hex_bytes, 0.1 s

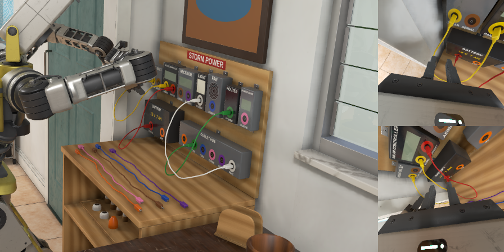R -154 390 1884, 38 60 71, 26 67 -70, 28. L -228 398 2029, 35 72 59, 70 22 -68, 25. Base. Camera 665, 2 27 96, 100 -7 0

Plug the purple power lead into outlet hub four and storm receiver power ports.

8329267D6744856863BF774B8157E686D7EB753C62800800800
